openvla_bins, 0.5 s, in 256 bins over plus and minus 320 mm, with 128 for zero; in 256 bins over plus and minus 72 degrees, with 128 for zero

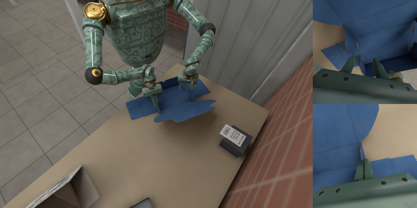R -1 6 946, 25 93 28, -93 31 -20, 2. L 179 -106 960, -2 46 89, -99 -13 4, 49. Base. Camera 836, -2 -58 -81

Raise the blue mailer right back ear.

128 128 128 128 128 128 0 146 135 120 137 103 86 79 128 128 128
